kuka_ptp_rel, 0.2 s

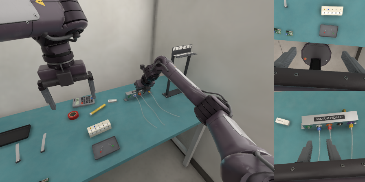R joints 70 43 -45 59 -71 -31 85, 724 -375 903, 55 0 -84, 0 -100 0, 34. L joints 141 -7 -125 63 -84 63 146, 512 -11 1103, 0 0 -100, 0 -100 0, 110. Torso joints 620. Camera 135 -44 1351, 74 -39 -56, -46 -89 0

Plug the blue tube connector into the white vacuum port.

END
